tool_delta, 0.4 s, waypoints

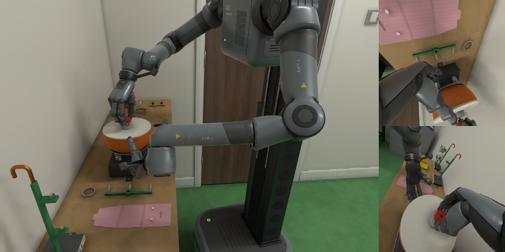R -229 367 805, 0 100 0, -39 0 -92, 25, tips 17 25 123, 25 66 125, 6 66 124, -13 40 60. L -189 447 684, -53 -10 84, 1 -99 -11, 96, tips 17 13 122, 29 -106 123, 6 -107 125, -18 -107 121. Base. Camera 579, 0 44 90, 100 0 0

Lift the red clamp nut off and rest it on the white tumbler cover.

R497500498500499409485t502523493i499486496m500490497r500501498 L500500500t500500500m500500500r500500500 B500500500
